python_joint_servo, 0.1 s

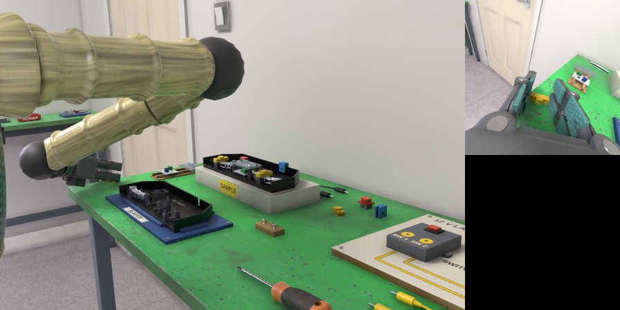R joints 89 -13 63 116 10 94 116, 490 377 32, 82 46 -34, 49 -87 0, 35. Torso joints 591. Camera 107 -867 350, 52 83 -22, 84 -54 -4
arm.servo_j([1.545, -0.222, 1.095, 2.032, 0.168, 1.635, 2.029])
arm.gripper.move(0.035)
torso.move(0.591)

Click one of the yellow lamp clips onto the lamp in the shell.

arm.servo_j([1.552, -0.217, 1.109, 2.041, 0.184, 1.634, 2.020])
arm.gripper.move(0.027)
